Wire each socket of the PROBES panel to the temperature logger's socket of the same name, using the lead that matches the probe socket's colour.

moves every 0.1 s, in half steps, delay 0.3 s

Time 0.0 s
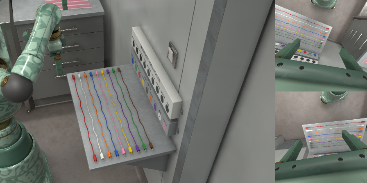C543 R434708499500600499459501591110e420677433 L427687583500600500459500591110e371656621

hold
B502497498
B506489493
R502500498 L502500498 B512477487
B518467481
B522460477
B524456475
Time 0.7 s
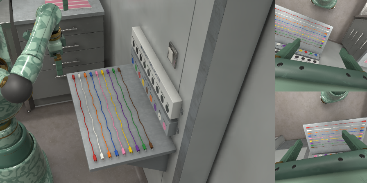C543 R436707497501600499460501592110e421677431 L429687581500600500460500592110e373656620

B524455475
B522459477
B518465480
B513474485
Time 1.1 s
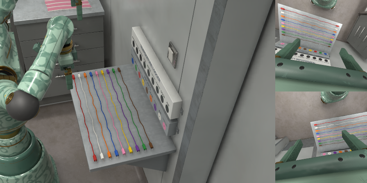C543 R449708477500600499466501594110e429677415 L449687562500600500466500594110e393656607

B508486491
hold
hold
hold
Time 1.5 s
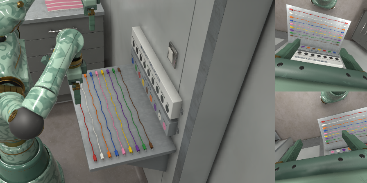C543 R458708461500600500471500596110e434677399 L462687545500600501472499596110e410656593

hold
hold
hold
hold
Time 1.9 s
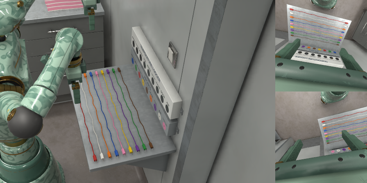C543 R458708462500600499471501596110e435677398 L462687547500600500472500596110e411656592

hold
hold
hold
R500504500 L500504500
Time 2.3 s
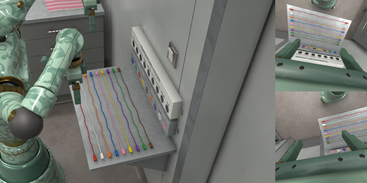C543 R458708462500600499471501596110e435677398 L462687546500600500472500596110e411656592

R500514502e512524501 L500514502e502514502
R500528502e520542502 L502528502e504528504
R502542500500500502500e520554500 L504542502e509540507
R504552500e518558498 L502552500e511544513
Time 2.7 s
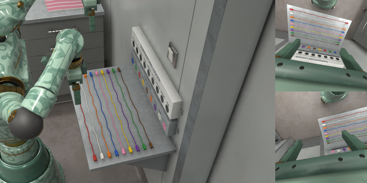C543 R458709462500600499471501596110e435677398 L462688546500600501472499596110e412656592

R500552500e518558500 L500552500e511546513
R498544500e518554500 L498544500e509544509
R498542500e516554502 L498542500498500502500e511542509
R498542500e516552502 L500542500e511542509
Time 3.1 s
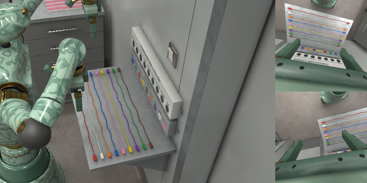C543 R459718462499600499471500596110e439688398 L463698546500600501472499596110e413664594

R500542500e516550502 L500542500500500500500e511542509
R500538500e516548502 L498538500e509540507
R498540500e516552502 L498540500e509542509
R496540500e518552502 L498540500e511542509
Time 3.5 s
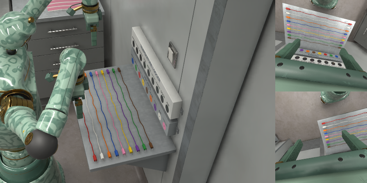C543 R459728462500600499471500596110e443700398 L463707546499600500472500596110e416673596

R498540500e518550502 L498538498e511540509
R496532498e514544503 L496530498e507534505
R494520499e511534505 L494518499e502528502
L494504499e500514500
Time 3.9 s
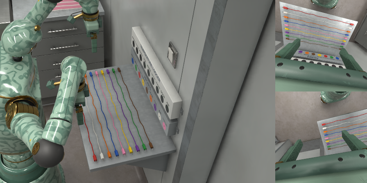C543 R459736462500600499472500596110e446711398 L463716546499600500472500596110e418682598

R498498500
hold
hold
hold
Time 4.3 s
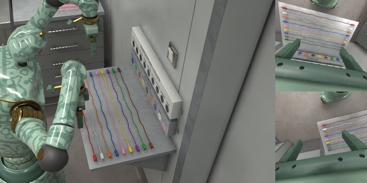C543 R458740462500600500472500596110e448718399 L462719546499600500472500596110e418688599

R514506517501500494500 L505512514501500494500
R530510535503500488500 L511522527505500487500
R550514557504498482500 L519536548506500481500
R565518572508498475500 L526546562508500477500
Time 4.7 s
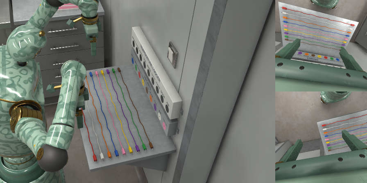C543 R458740462500600500472500596110e448717398 L462719546500600500472500596110e418687599

R574520581509500473500 L529552570507498473500
R574520583509500473500 L529552570507498473500
R574520583509500471500 L529554572509500473500
R574520581509500471500 L531554571509500471500
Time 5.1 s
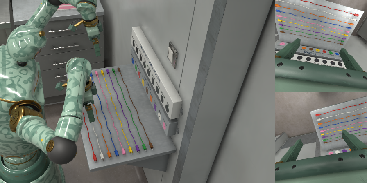C543 R470743474514599503471501596110e454715404 L467728557514599505472499596110e417691608

R576520581509500471500 L531556571509498471500
R576520583509498471500 L529554572509498471500
R576520581511498471500 L527552570509500473500
R572518577509500473500 L527550566510500475500
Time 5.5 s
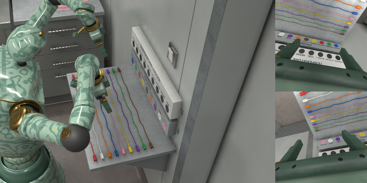C543 R485748491533594509471501596110e464714415 L474739571534593510471500596110e413698622

R558516563508500477500 L521540552508498479500
R543512546506500481500 L514528537505498485500
R522504522 L506512518
L500504504502500498500
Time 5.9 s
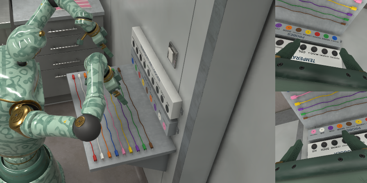C543 R501752508550586515470501595110e472715427 L480750585551584516471500596110e408707633

hold
hold
R503508494500508498494 L499508508500492500494
R509520487500516498483 L498518516500484498483
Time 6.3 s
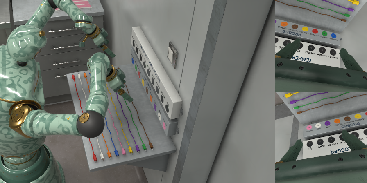C543 R505753512555582517470500595110e475716432 L481753589555582517470500595110e406711636

R516532478502526496500 L499530526502474496500
R519540470502534496489 L497538534502466496489
R521544468501538494500 L498544536502462496500
R521544468499540494488 L496544539504460496488
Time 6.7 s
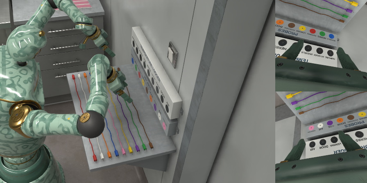C543 R506756511557581513478500597093e475716432 L481756591554581522463500593093e406711636

R521544468500540496500 L496544539504460496500
R521544466500540496489 L496544539504460496489
R521544466497538494500 L498544538504462498500
R521544468497538494489 L498544538504462498489
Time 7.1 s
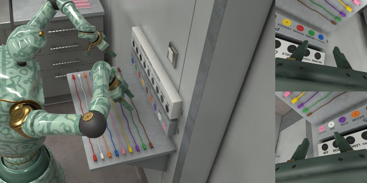C543 R511765504561579497505500600070e476718433 L481765599548579538439500579070e409713635

R523544470499540494500e507496525 L498544538504462498500
R523544470499540494490e507496529 L498546536504460498490
R523542472498538496500 L500544536504460498500
R524544474498538496493 L503544534506462497493
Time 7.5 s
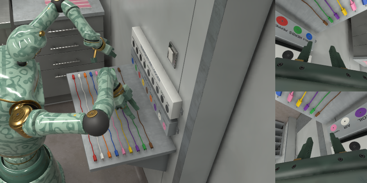C543 R515775497560577479533500594048e478720437 L481775608537577552419500558048e414715633

R524546478498538496500e512512539 L505546534506462497500
R526546481498540496495e512512545 L509546531504462498495e521516492
R529544485498540496500e515524547 L511546529504462500500e536534478
R529544487496538496497e515536547 L517546527506460499497e544544476
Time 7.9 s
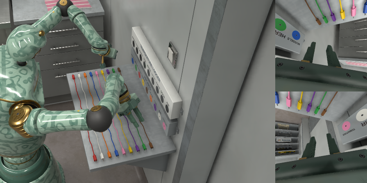C543 R521785491554575461559500581031e481721443 L482784615522574563405500533031e421719630

R531544491496538496500 L520544522506460499500
R530548495498538496500 L520548522504462500500
R532546501498538496500 L524546522504462500500
R532544501498536496500 L524544520504464500500
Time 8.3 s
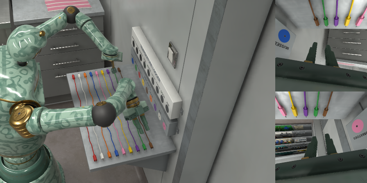C543 R527795488542572445580500561023e483726453 L485794622503572569400500504023e429726626

R526534501498528498500 L521536514504472500500
R518524502498520498500 L515526509504480500500
R508512501 L506512503502490500500
hold
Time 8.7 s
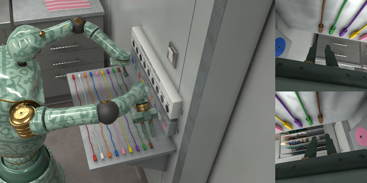C543 R534805488526570433593500536023e486736465 L490804626484570569403500477023e438736617

R500498500500500500500
L500498500
hold
R498500500 L500500500
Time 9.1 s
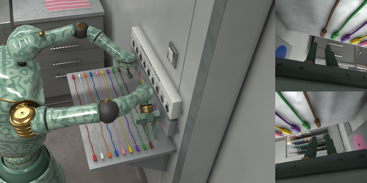C543 R536807488522569431595500530023e485741471 L492806627479569569405500470023e441740613

R498512500 L498512500
R496526500502498500500 L498526502
R496538500 L500536502
R498540500 L500538500
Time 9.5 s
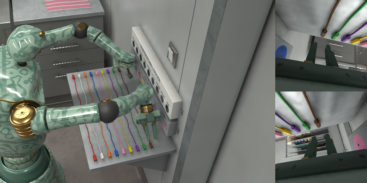C543 R536807488522569431595500530023e485741471 L492807627479569569404500471023e441740613

R498536500 L498532500500502500500
R498526500 L498524500
R498514500500498500500 L498512500
hold
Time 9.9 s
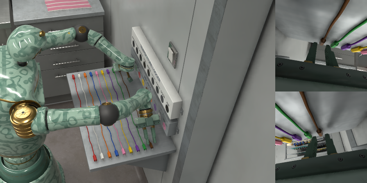C543 R535815488522570432595500531023e486745471 L492814627479569569404500471023e442745612

hold
R498498500500500500477 L500502498498500500477
hold
hold
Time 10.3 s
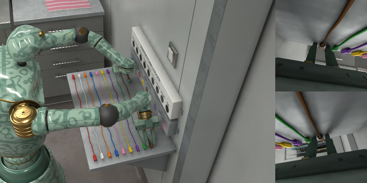C543 R535818488523570432595500532023e485748472 L492816627480569569404500471023e442747612

R502500500
R500496500 L500500500
R498478502500498500500 L500484498500504500500
R494454503500492498500 L500464496500510500500
R485426508500482498500 L497442490500520500500
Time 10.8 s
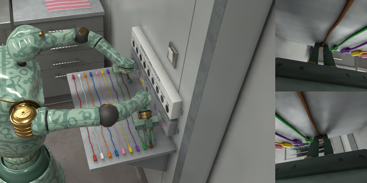C543 R535818488523570432595500532013e485748472 L492816627479569569404500471013e442747612

R477406512502472498500e498424460 L495434486500530500500
R473396517502468498500e492420455 L495432486500534500500
R474394519500466498500e486422459 L495432486500536500500
R470398525500466498500 L494432484500536500500e467450529
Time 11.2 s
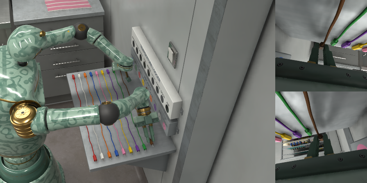C543 R534809489528569434592499538013e486740469 L492810626485569570402500479013e441741615

R467406535502464498500 L494432484500536500500
R462422546502462498500 L495434486500534500500
R457434558502462498500 L495432486500536500500
R451454571502464498500 L494434484500536500500
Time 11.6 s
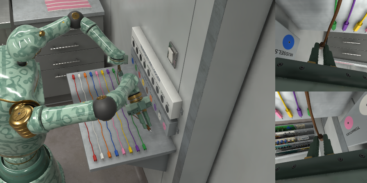C543 R529788494545570444580497560013e483724460 L491796623504569572400500505013e434729621

R448468581502462498500 L496434484500536500500
R446484590502462498500 L496436484500534500500
R447494594502464498500 L496440480500534500500
R445500596504466500500 L498442476500536500500
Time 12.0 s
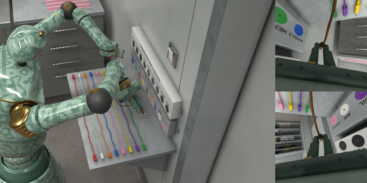C543 R520774506559569460561494579013e479713459 L490782620523569568405500531013e425719626

R445500596504466500500 L501446474500536500500
R451504593504464500500 L503454470500536500500e470496519
R459510590504462500500 L506462463500536500500
R480524584504462500500 L514478458500536500500
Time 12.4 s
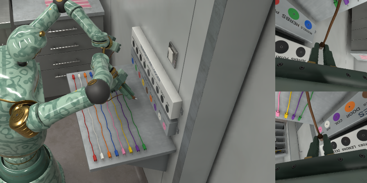C543 R509772525569569478538492592013e477711469 L489770616540569560416500555013e416713631

R507536572504462500500e508530521 L522490456500536500500
R538554557504462500500e516536502 L531504467500536500500
R559566545504462500500e523548488 L538510482500536500500
R570574537504464500500e530566477 L546516498500536500500
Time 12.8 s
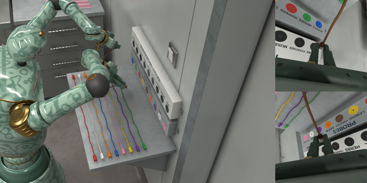C543 R501774545572569498512490599013e477714478 L490762608554569548434500575013e412712634

R571572531504466500500e530574473 L549518505500534500500
R560558522502472500500e522564476 L539516508500528500500
R543542512502480500500 L527512507500520498500
R523522506 L513504505500510498500
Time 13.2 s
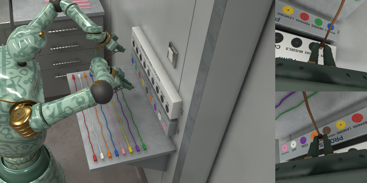C543 R511787555570569519486487598013e481724478 L498764603564570532456500590013e412717636

R510508499500496500500 L504500504
hold
hold
hold
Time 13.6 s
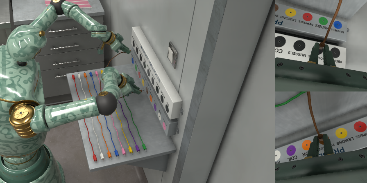C543 R520797559566569530471486595013e484734475 L505766605569569521470500595013e411722639

hold
L498498498
hold
L498498498
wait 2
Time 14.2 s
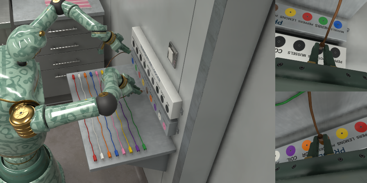C543 R520797559566569531470486595013e484734474 L505766605569569522470500595013e411722639

R500500500 L502498500
R504500504 L506498499
R507502507 L508500499500502502500
R507502507 L510500499
R507502507 L510498499
R507500505 L510498499
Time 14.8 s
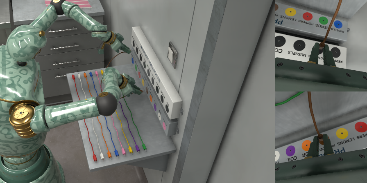C543 R520797559566569531470486595013e484734474 L506766605569569522470500595013e412722638

R506500503 L510498501
R508500503 L510498501
R508498503 L508498501
R508498503 L508500503
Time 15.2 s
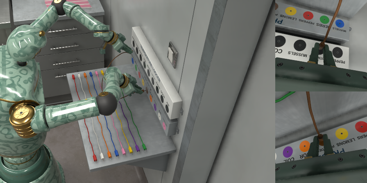C543 R522798561566569530471486595013e484735476 L508766605568570521471500596013e413722637

R508498503 L508500503
R510498503 L510500503
R514498503 L510500503
R515500505 L512500503500502500500
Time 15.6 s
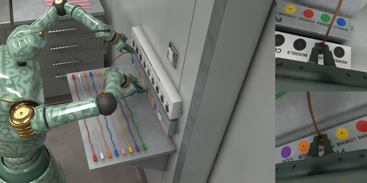C543 R524798562566569531470486595013e484736477 L510766605569570521471500596013e415722637

R515500505502498498500 L512500503
R519500506 L517500504
R521500506 L519502506
R523500506 L517502504
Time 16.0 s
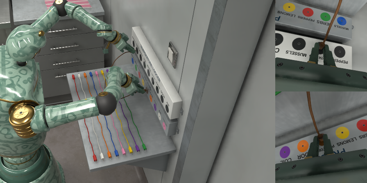C543 R525798562565569530471486595013e484736477 L512766606568570521471500596013e416722636

R523500506502500498500 L521502506
R525500508 L523502508500500498500
R525500508 L523502508
L523504508
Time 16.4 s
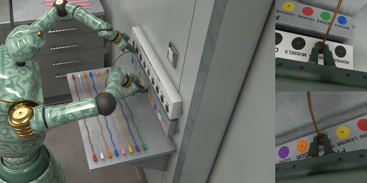C543 R526798562565570531470486594013e484737477 L513766606568571521471500596013e416722635

hold
hold
hold
hold
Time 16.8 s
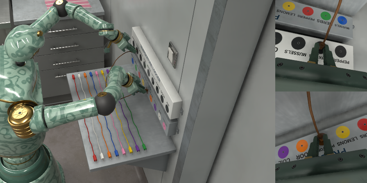C543 R526798562564570530470486594013e484737478 L513766606567571521471500596013e417723635

L519504506
L523504506
hold
L523504508
hold
